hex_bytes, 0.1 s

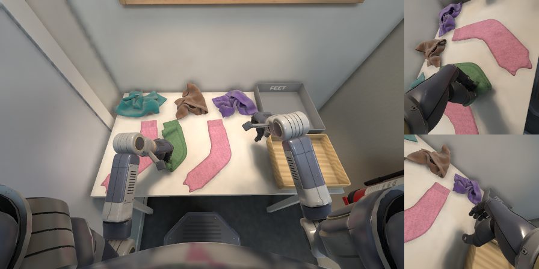R 218 565 364, 0 100 0, -1 0 100, 50, tips 15 14 125, 21 79 126, 4 79 125, -13 80 122, -27 82 110. L -158 649 273, -14 98 -16, -63 -21 -75, 2, tips 15 -35 126, 21 -52 126, 4 -51 127, -13 -47 121, -28 -49 109. Base. Head 0 58. Camera 1509, 0 85 53, 100 0 0

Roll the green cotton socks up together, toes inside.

8008008008008008007A68008008008008008008008008008008008008008008008047E37FE7AF7FB7FFFFF800800800800800800800800800800800800800800800800800800800800
